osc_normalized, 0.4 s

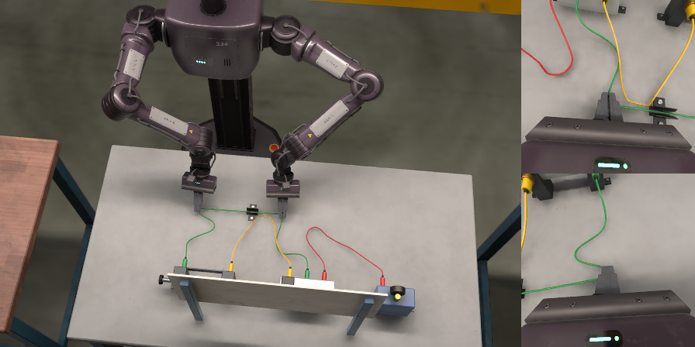R 517 -29 21, 64 -5 -77, -9 -100 -1, 0. L 512 262 21, 64 5 -77, 9 -100 1, 2. Base. Camera 1311 287 1954, -44 -5 -90, -10 99 -1

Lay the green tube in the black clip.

[0.001, -0.002, -0.015, 0.000, 0.000, 0.000, 1.00, 0.001, 0.002, -0.017, 0.000, 0.000, 0.000, 1.00, 0.000, 0.000, 0.000]
